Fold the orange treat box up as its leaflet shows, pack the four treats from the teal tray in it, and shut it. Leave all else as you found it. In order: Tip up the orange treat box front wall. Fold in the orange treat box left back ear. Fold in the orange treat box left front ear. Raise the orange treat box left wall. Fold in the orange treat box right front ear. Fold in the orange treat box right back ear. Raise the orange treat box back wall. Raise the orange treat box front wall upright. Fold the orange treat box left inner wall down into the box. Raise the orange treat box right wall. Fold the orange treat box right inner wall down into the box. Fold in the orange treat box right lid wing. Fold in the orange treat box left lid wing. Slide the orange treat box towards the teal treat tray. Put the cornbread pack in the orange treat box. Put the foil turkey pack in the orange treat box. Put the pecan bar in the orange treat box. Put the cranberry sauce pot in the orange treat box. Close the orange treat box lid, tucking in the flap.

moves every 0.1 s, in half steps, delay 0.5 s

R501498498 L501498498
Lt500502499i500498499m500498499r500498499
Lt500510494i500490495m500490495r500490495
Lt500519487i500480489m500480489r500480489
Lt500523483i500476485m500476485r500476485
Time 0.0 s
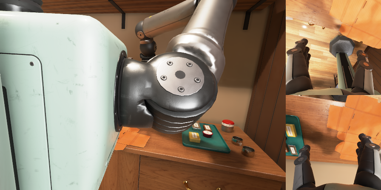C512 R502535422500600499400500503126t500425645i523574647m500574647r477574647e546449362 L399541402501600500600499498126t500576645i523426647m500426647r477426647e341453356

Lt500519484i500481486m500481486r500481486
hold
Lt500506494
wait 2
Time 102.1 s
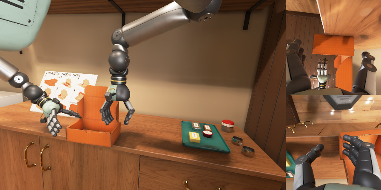C512 R475552387500600500401500517051t500464645i523534646m500533647r477534647e537450364 L413571413581557487516500599126t500587638i523414640m500414640r477415639e314471387

R483500484 L483498489500502500500 B507490504
R482500484500502500500 L483498489 B508489505
R482500482 L484498487500502500500 B508488505
R482500482500502500500 L484500487 B508488505
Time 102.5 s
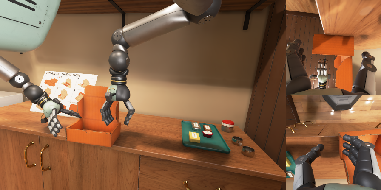C512 R475552387500600500401500517051t500464645i523534646m500533647r477534647e539450368 L413571413581557487517500599126t500587638i523414640m500414640r477415639e316471387

R479498480 L482498486500502500500 B508487505
R479498480500502500500 L481498485500504500500 B509487506
R479500480500502500500 L481498485 B509487506
R478500482500502500500 L480498487 B510486506
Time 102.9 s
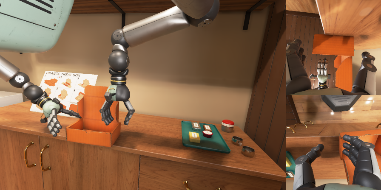C512 R475552387500600500401500517051t500464645i523534646m500533647r477534647e540451374 L413571414581557487517500599126t500587638i523414640m500414640r477415639e317470386

R478498482500504500500 L480498487500502500500 B509486505
R479498480e482496513 L482498486500504500500 B509486505
R479500480 L482498484 B509487506
R479498480500502500500 L481498485500502500500 B509486506
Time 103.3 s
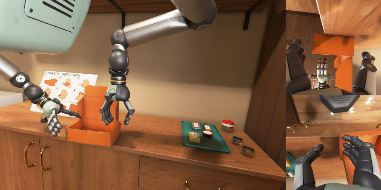C512 R475552387500600500401500516051t500464645i523534646m500533647r477534647e541453382 L413571413581557486517500599126t500587638i523414640m500414640r477415639e319469385

R480498483 L481500488500502500500 B509487505
R480500483500502500500 L481498488 B509487505
R482500482500502500500 L484498487500502500500 B508488505
R482500482500502500500 L484498487 B507489505
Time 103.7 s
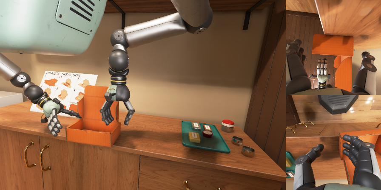C512 R475552387500600500401500517051t500464645i523534646m500533647r477534647e541453390 L413571413581557486517500599126t500587638i523414640m500414640r477415639e322467385

R484498483500502500500 L484498487500502500500 B507489505
R483498484 L485498490 B507490504
R487500486500502500500 L489500492502502501500 B506491504
R490500488 L491500491 B505492503
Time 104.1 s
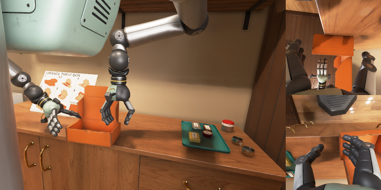C512 R475552387501600500401501517051t500464645i523534646m500533647r477534647e541454396 L413571413581557487516500599126t500587638i523414640m500414640r477415639e325466384

R489498490 L491498491500502500500 B505493503
R489498490 L493496492 B504494503
R493498492 L494498495 B503495502
R497498494500502500500 L496500495 B503496501
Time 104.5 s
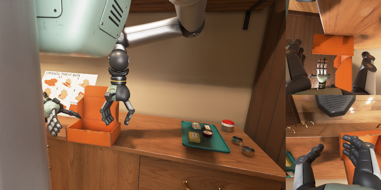C512 R475552387501600500401501516051t500464645i523534646m500533647r477534647e540455402 L413571413581557487516500599126t500587638i523414640m500414640r477415639e327465383

R498498495 L498498495
R500500496 B501499501
hold
hold
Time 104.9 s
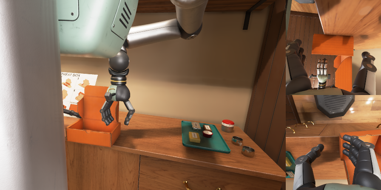C512 R475552387501600500401501516051t500464645i523534646m500533647r477534647e540456405 L413571413581557487517500599126t500587638i523414640m500414640r477415639e328465383

L501498498
hold
hold
R526498507495500502500t500499500i500502500m500502500r500502500e526472493
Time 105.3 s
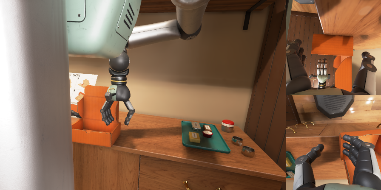C512 R475552387501600500401501517051t500464645i523534646m500533647r477534647e540456406 L413571414581557487516500599126t500587638i523414640m500414640r477415639e329465383

R552496518489500503500t500495500i500505500m500505500r500505500e564460482
R584494530484502505500t500492500i500508500m500508500r500508500e600474460
R608496539479502505500t500489500i500510500m500510500r500510500e618482442
R617494543481502506500t500488500i500511500m500511500r500511500e608482437
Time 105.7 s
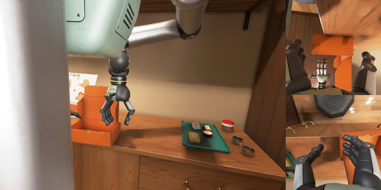C512 R475552387501600500401501517051t500464645i523534646m500533647r477534647e540456405 L413571414581557487516500599126t500587638i523414640m500414640r477415639e329465383

R616494545484502505500e587482442
R615496544487502502500e568486448
R615496544493502501500e556484453
R615496544497502501500t500499500
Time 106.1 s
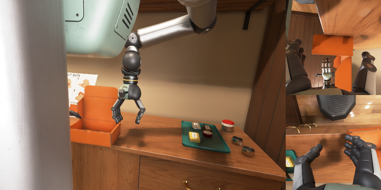C512 R491552393498599488402500517065t500458645i523541647m500541647r477541647e559449398 L413571414581557487516500599126t500587638i523414640m500414640r477415639e329465383

R616498545500502500500
R617500543504502497500
R615498544508502497500
R615498544513502498500e526492464
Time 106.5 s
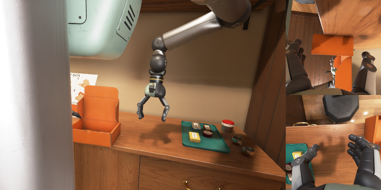C512 R517551403495598479402499519081t500450645i523548647m500548647r477548647e576446385 L413571413581557487516500599126t500587638i523414640m500414640r477415639e329465382

R613498543516502495500
R612498545519502494500
R604498543522502493500
R584498533519500494500
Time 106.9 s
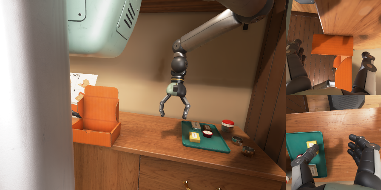C512 R542551413495598481402499521081t500450645i523549647m500548647r477548647e584444375 L413571414581557487516500599126t500587638i523414640m500414640r477415639e329465383

R557498521513500496500
R527498509
R506498501504500497500
R498498499
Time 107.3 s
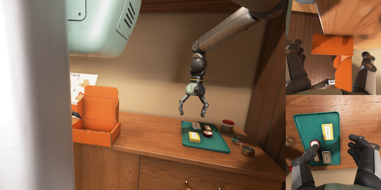C512 R567551423498600494403499522081t500450645i523549647m500548647r477548647e590444367 L413571414581557487516500599126t500587638i523414640m500414640r477415639e329465383

hold
hold
hold
hold
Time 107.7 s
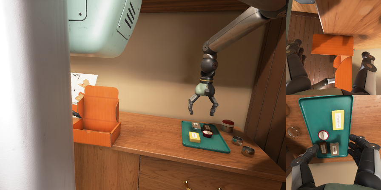C512 R575551426500600500402500522081t500450645i523549647m500548647r477548647e592444364 L413571413581557487516500599126t500587638i523414640m500414640r477415639e329465383

R496498498
hold
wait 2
R491510486t500504500i500496500m500496500r500497500 L506504497t500496503i500504503m500504503r500503502
R481522472t500505500i500495500m500495500r500495500 L514510494t500492505i500508505m500508505r500506504
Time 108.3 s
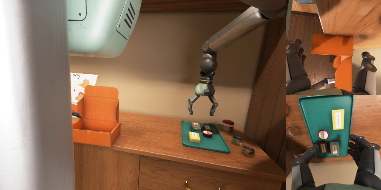C512 R575551427500600500402500522081t500450645i523549647m500548647r477548647e592444364 L413571414581557487516500599126t500587638i523414640m500414640r477415639e329465383

R471538456i500495500m500495500 L523516491500498500500t500489506i500511506m500511506r500509506
R464544447t500503500i500495500m500495500r500495500 L528518490t500488505i500511504m500511504r500511505
R468538454 L527514492t500489504i500511503m500512503r500512504
R478526468t500502500m500498500 L519510494t500493502i500508501r500511502
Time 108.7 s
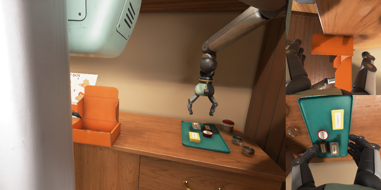C512 R574551426500600500403500522081t500450645i523548647m500548647r477548647e592444363 L413571414581557487516500599126t500587638i523415640m500414640r477415639e329465383

R488514485t500503500 Lt500498500i500506500m500506500
Rt500501500i500499500m500499500r500499500 Lt500503499i500502501m500503501r500502501
Rt500505500i500496500m500496500r500496500 Lt500491504i500507503m500508503r500505503
Rt500501500i500499500m500499500r500499500 Lt500478507i500513504m500513504r500511504
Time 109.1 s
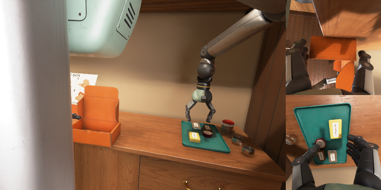C512 R567560417500600500402500522071t500454645i523543647m500542647r477543647e594448360 L419575412581557487516500599126t500576644i523427646m500427646r477425645e332469385

Rt500501500i500501500m500501500 Lt500474507i500514503m500514503r500513503
Lt500470507i500518502m500518502r500517502
Rm500501500r500501500 Lm500518502
Li500518502
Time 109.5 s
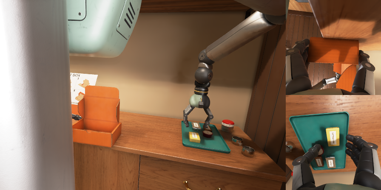C512 R565563414500600500402500522068t500456645i523541647m500541647r477541647e594449360 L420576412581557487516500599126t500576644i523431646m500431646r477431647e332469385

Lt500472507r500514502
hold
R501502498t500498500i500502500m500502500r500502500 L501502498t500473506i500517502
R501524498500502500500t500495500i500505500m500505500r500505500 L511502501
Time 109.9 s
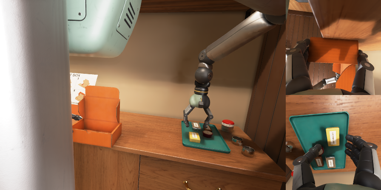C512 R565562414500600500402500522066t500457645i523541647m500541647r477540647e594449360 L420576412581557487515500599121t500573645i523433647m500434647r477434647e332469385

R500550500i500504500 L522500505t500474507i500517503m500516503
R501564503t500497500 L536500510500502500500
R499562502e483524527 L543502513500504500500t500476506i500517503r500513502
R501544498 L549502514500504500500t500474506
R501524498 L552500516499504502500m500517503r500514503
R499510497 L555500515499506502500i500518503
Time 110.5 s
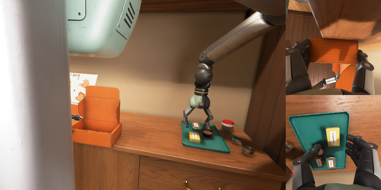C512 R565566414500600500403500523071t500455645i523544647m500544647r477543647e593451362 L422576412581557487515500599122t500572645i523433646m500433646r477433646e333470386

L555500515
L553500514500504500500t500476506i500517503
L545500512500504500500
L537500511500504500500
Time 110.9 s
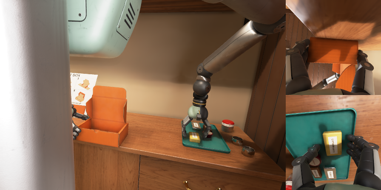C512 R566578415500600500403500523074t500453645i523545647m500545647r477545647e590456365 L431576415581557485518500598122t500573646i523433646m500433646r477433646e339472392

L529500509
L516500504t500477506m500516503r500513502
hold
hold
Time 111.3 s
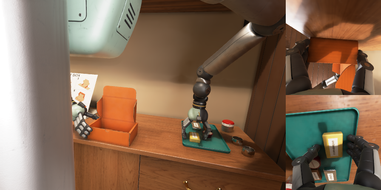C512 R566579415500600500403500523074t500453645i523545647m500545647r477545647e590456365 L443576419580557483521500598122t500573646i523433646m500433646r477433646e347475397

hold
Rt500503500i500496500m500496500r500497500
Rt500505500i500495500m500495500r500495500
Ri500495500m500495500
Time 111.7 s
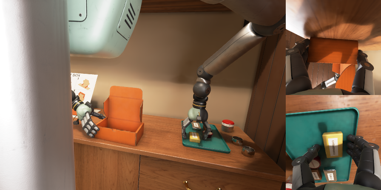C512 R566579415500600500403500523074t500453645i523545647m500545647r477545647e590456365 L448576421580557482522500597122t500573645i523433646m500433646r477433646e350476399

Rt500504500i500495500m500495500r500495500
Rt500504500i500495500m500495500r500495500
Rt500505500i500495500m500495500r500495500
Rt500505500i500495500m500495500r500495500
Rt500505500i500495500m500495500r500495500
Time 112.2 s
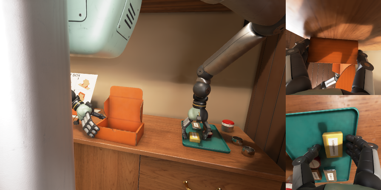C512 R566579415500600500403500523067t500457645i523541647m500541647r477541647e590456365 L448576421580557482522500597122t500573645i523433646m500433646r477433646e350476399

Rt500505500i500495500m500495500r500495500
Rt500505500i500495500m500495500r500495500
Rt500505500i500495500m500495500r500495500
Rt500505500i500495500m500495500r500495500
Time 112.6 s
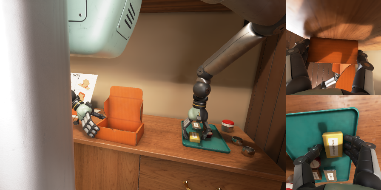C512 R566579415500600500403500523057t500461645i523535647m500536647r477536647e590456365 L448576421580557482522500597122t500573645i523433646m500433646r477433646e350476399

Rt500501500i500495500m500495500r500495500 Li500518504m500517503r500514503
Rt500504499i500499500m500499500r500499500
Rt500508498i500498499m500498499r500498499
Rt500511497i500497499m500497499r500497499
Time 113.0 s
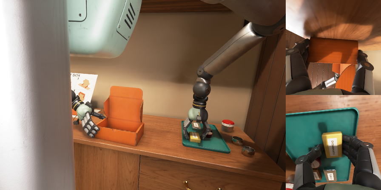C512 R566579415500600500403500523047t500466645i523530647m500530647r477530647e590456365 L448576421580557482522500597122t500573645i523433646m500433646r477433646e350476399

Rr500496499 Lt500475506i500519503
R498500499i500495499m500495499r500495499
hold
R499498497
Lt500477506
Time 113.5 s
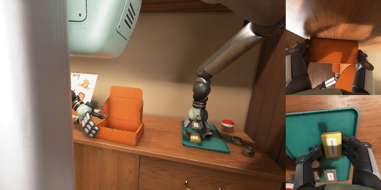C512 R566579415500600500403500523044t500467645i523529647m500529647r477529647e590456365 L448576421580557482522500597122t500573645i523433646m500433646r477433646e350476399

hold
R500490500
R500474500
R499452497
R500430496 Lt500476506m500518503r500515503
R486420493
R461424484e506468492
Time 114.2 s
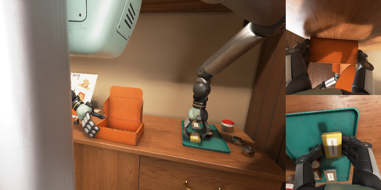C512 R566579415500600500403500523044t500468645i523529647m500529647r477529647e590456365 L448576421580558482522500597122t500573645i523433646m500433646r477433646e350476399

R435440473
R417460468
R404480459498502499500 Lt500477506m500517503r500514503
R398494449
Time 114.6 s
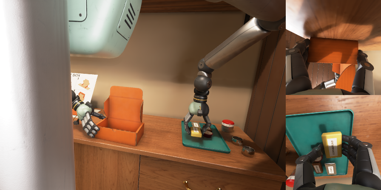C512 R566567415500600501403500523044t500468645i523529647m500529647r477529647e593450360 L448576421580558482522500597122t500573645i523433646m500433646r477434646e350476399

R395498443e475502548
R391500441
R390500447
R387500452499502502500
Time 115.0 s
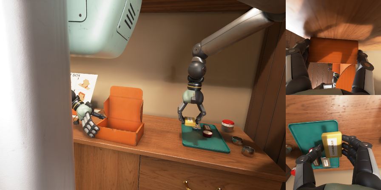C512 R550556409500600501403500523044t500468645i523529647m500529647r477529647e592447362 L448576421580557482522500597122t500573645i523433646m500433646r477434646e350476399

R383500468e419514591
R381500490e398512596
R383500511499500502500e399514580 Le504496505
R385500526501500507500e409518561
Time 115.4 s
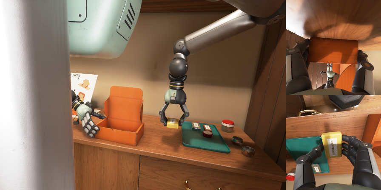C512 R527556397500600500403500524044t500468645i523529647m500529647r477529647e585449375 L448576421580557482522500597122t500573645i523433646m500433646r477434646e350476399

R390500537502500513500e423514543
R394502546503500515500e438512533
R413502545503500515500
R438502537503500511500
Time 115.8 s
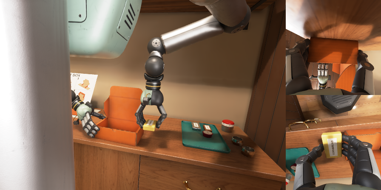C512 R502556393500600500403500524044t500468645i523529647m500529647r477529647e564452394 L448576421580557482522500597122t500573645i523433646m500433646r477434646e350475399

R465500524503500508500
hold
hold
R504498497
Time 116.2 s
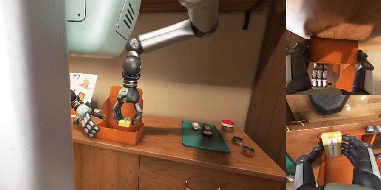C512 R477557402491600502403491524044t500468645i523529647m500529647r477529647e549455402 L448576421580557482522500597122t500573645i523433646m500434646r477434646e350475399

hold
hold
hold
R503500499
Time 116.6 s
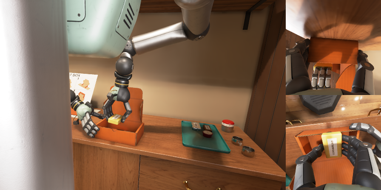C512 R470557407487599503404486525044t500468645i523529647m500529647r477529647e547456403 L448576421580557482522500597122t500573645i523433646m500434646r477434646e350475399

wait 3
R503506515502502501500
R504516531503502504500
R498530538502502505500
R490540533502502505500
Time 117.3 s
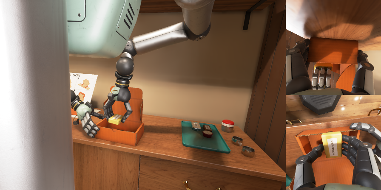C512 R471557407487599503404486524044t500468645i523529647m500529647r477529647e548457403 L448576421580557482522500597122t500573645i523433646m500434646r477434646e350475399

R480552521502500505500
R476558512502500505500e477536501
R481554506
R489546503
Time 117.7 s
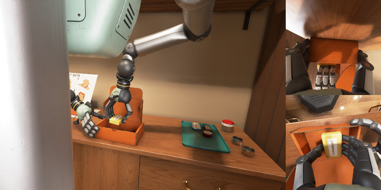C512 R471561412485599504405484525044t500468645i523529647m500529647r477529647e548459402 L448576421580557482522500597122t500573645i523433646m500434646r477434646e350475399

R496530500502500501500
R501516498
hold
hold
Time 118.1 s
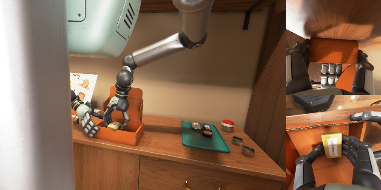C512 R466573416482598504405481526044t500468645i523529647m500529647r477529647e544467402 L448576421580557482522500597122t500573645i523433646m500434646r477434646e350475399

R501502498t500506499i500496499m500496499r500496499
Rt500502500i500499500m500499500r500499500
Rt500499500i500501500m500501500r500501500
hold
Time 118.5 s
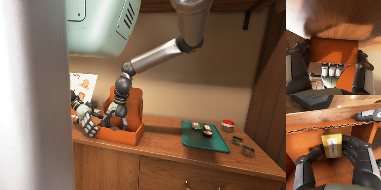C512 R466578416482598505405481526044t500468644i523529647m500529647r477529647e542470402 L448576421580557482522500597122t500573645i523433646m500434646r477434646e350475399

Rt500499500i500501500m500501500r500501500 Li500520503m500518503
Rt500498500m500501500r500501500
Rt500496500i500503500m500503500r500503500
Rt500492501i500507500m500506500r500506500
Rt500491501i500506500m500505500r500505500
Rt500490501
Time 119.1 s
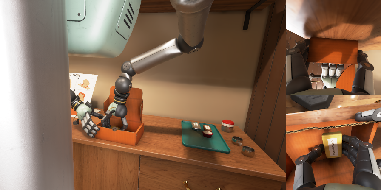C512 R466578416482598505405481526046t500467644i523531647m500531647r477531647e542470402 L448576421580557482522500597122t500573645i523433646m500434646r477434646e350475399

Rt500490501i500501500r500501500
Rt500490501
R505502496t500490501
R505496496
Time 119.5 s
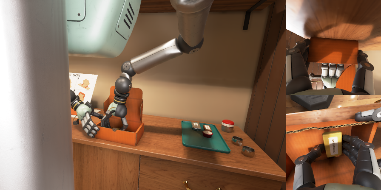C512 R465578416482598505405481526052t500466644i523536647m500535647r477536647e542470402 L448576421580557482522500597122t500573645i523434646m500434646r477434647e350475399

R506486497t500491501
R512462495
R518440491501500498500t500504500
R524430483498500495500t500507500e518450505
R526432473497500492500
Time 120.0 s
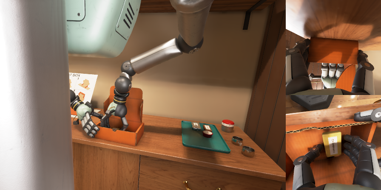C512 R465577416482598505405481525060t500459645i523537647m500536647r477537647e542469402 L448576421580557482522500597122t500573645i523434646m500434646r477434647e350475399

R514446456497500492500
R507462443496500491500
R530478443497500489500
R558488449496500487500 Lt500478506
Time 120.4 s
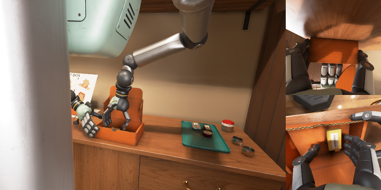C512 R469566414483598505405483526062t500457645i523537647m500537647r477537647e547462402 L448576421580557482522500597122t500574645i523434646m500434646r477434647e350475399

R587494455496500487500e543482482
R605494455497500489500e567482467
R614496458497500492500e584486451
R615498465498500495500e591484439
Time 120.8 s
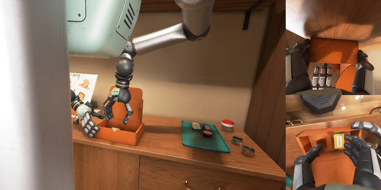C512 R473557404490599503404490526058t500461645i523537647m500537647r477537647e548457402 L448576421580557482522500597122t500574645i523434646m500434646r477434647e350475399

R613498487
R612498511
R606498540498498499500
R601498562
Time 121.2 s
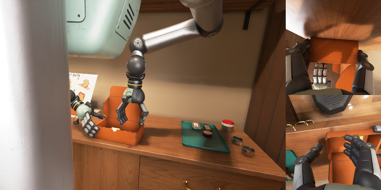C512 R495556394498600501403498526058t500461645i523537647m500537647r477537647e562453395 L448576421580557482522500597122t500574645i523434646m500434646r477434647e350475399

R592498575501498498500
R588498582e516486479
R586498586e505486494
R583498584500498500500e498492504
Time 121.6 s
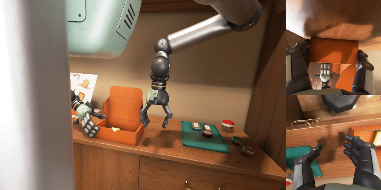C512 R520556397499600500403499526058t500461645i523537647m500537647r477537647e582450378 L448576421580558482522500597122t500574645i523434647m500434646r477434647e350475399

R582496586e494496512
R583496584503498499500e485494519
R587498584
R590502579
